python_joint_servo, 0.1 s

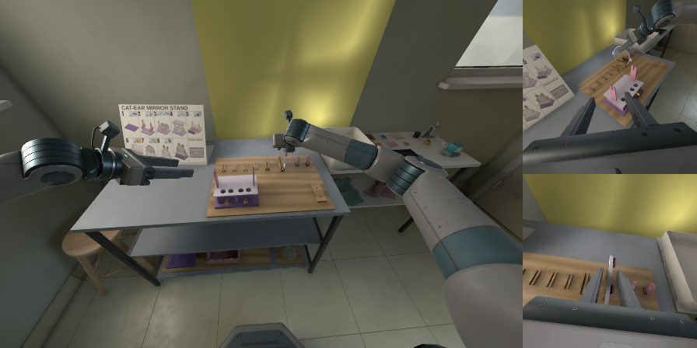R joints 74 30 -74 94 -144 75 63, 825 -144 132, 72 1 -69, 1 -100 0, 33. L joints 78 73 -73 136 69 -46 -151, 568 224 238, 60 -54 -59, -66 -75 1, 70. Torso joints 619. Base. Head -3 42. Camera 139 -3 591, 74 -4 -67, -5 -100 0
right.servo_j([1.290, 0.520, -1.300, 1.634, -2.514, 1.306, 1.099])
right.gripper.move(0.033)
left.servo_j([1.367, 1.283, -1.271, 2.369, 1.206, -0.810, -2.639])
left.gripper.move(0.070)
torso.move(0.619)
base.move(0.000, 0.000, 0.000)
head.move(-0.053, 0.733)

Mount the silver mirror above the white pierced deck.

right.servo_j([1.283, 0.517, -1.303, 1.620, -2.524, 1.291, 1.094])
left.servo_j([1.366, 1.283, -1.272, 2.368, 1.206, -0.808, -2.640])
head.move(-0.051, 0.734)
